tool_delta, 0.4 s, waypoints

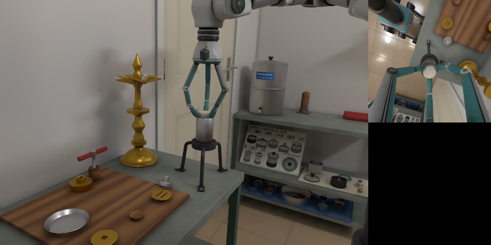R 66 196 821, 0 100 0, -77 0 64, 36, tips 0 -22 199, 22 13 200, -22 13 199. Camera 400, 1 27 96, 100 -2 0

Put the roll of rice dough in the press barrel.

R500500500500500500505t500497500i502502500m497502500
